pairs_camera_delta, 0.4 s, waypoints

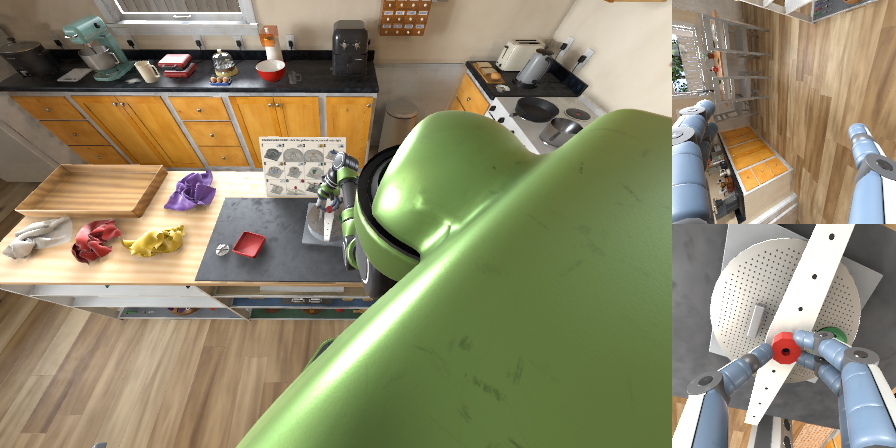R -31 -70 991, 0 56 83, 93 -31 21, 19, tips 0 -18 145, 12 18 146, -12 18 146. L -545 516 442, -82 25 52, 57 51 65, 126, tips 0 75 145, 12 -74 147, -12 -74 147. Base. Head -54 56. Camera 922, 0 -56 -83

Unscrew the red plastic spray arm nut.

R: position x=+0 y=+0 z=+0 rotation rx=-0.1 ry=+7.5 rz=+10.9 grip=+5 thumb thumb_x=+0 thumb_y=-3 thumb_z=+0 index index_x=+0 index_y=+3 index_z=+0 middle middle_x=+0 middle_y=+3 middle_z=+0 | L: position x=+0 y=+0 z=+0 | base forward=+0 left=+0 turn_left=+0.1
